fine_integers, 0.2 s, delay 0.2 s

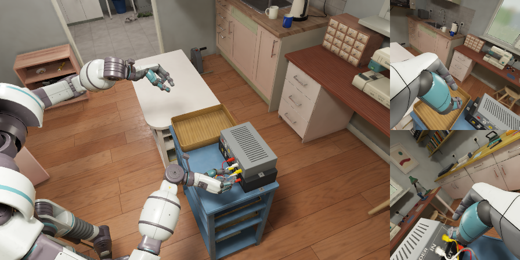R 757 -102 173, 89 27 -37, 28 -96 -3, 9, tips 22 37 153, 23 79 155, 9 54 93. L 630 291 439, 56 -47 -68, -64 -77 0, 9, tips 21 -38 153, 23 -79 155, 9 -55 93. Base. Camera 455 -670 1113, 20 68 -71, 93 -35 -7
75659,-10215,17321,-24372,-3146,-16428,920,2186,3702,15334,2321,7925,15477,857,5399,9262,63033,29076,43896,24978,-8973,10879,878,2125,-3762,15293,2334,-7898,15485,887,-5462,9260,0,0,0

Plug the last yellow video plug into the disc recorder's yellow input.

69038,-16246,21747,-22721,-6134,-15362,930,2175,3722,15333,2292,7907,15473,854,5406,9281,63000,29029,43929,25002,-8969,10878,927,2119,-3765,15295,2345,-7885,15454,886,-5472,9261,7,-5,-1
